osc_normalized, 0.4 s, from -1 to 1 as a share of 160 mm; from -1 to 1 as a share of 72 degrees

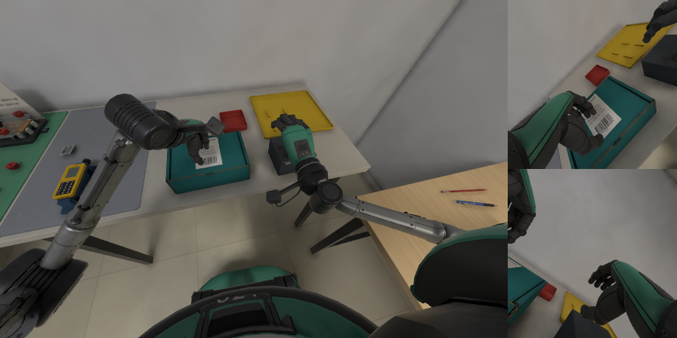R 480 -143 136, 82 11 -56, 55 8 83, 43, tips 15 18 125, 21 76 126, 4 76 125, -13 77 121, -27 79 109. L 457 71 121, 1 -5 -100, -98 18 -2, 41, tips 15 -21 124, 21 -76 125, 4 -77 126, -12 -72 122, -28 -73 110. Base. Head -9 47. Camera 137 -14 474, 57 -11 -81, -16 -99 2

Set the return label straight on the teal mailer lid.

[0.000, 0.000, 0.000, 0.000, 0.000, 0.000, 0.10, 0.000, 0.000, 0.000, 0.000, 0.000, 0.000, 0.000, 0.000, 0.000, 0.000, 0.000, 0.000, 0.000, 0.000, 0.000, 0.008, 0.535, 0.213, -0.040, -0.135, 0.000, 0.07, 0.000, 0.000, 0.000, 0.002, 0.008, 0.001, -0.002, 0.015, -0.003, 0.000, -0.006, 0.000, 0.000, -0.012, 0.000, 0.000, 0.000, 0.000, 0.000, 0.000]
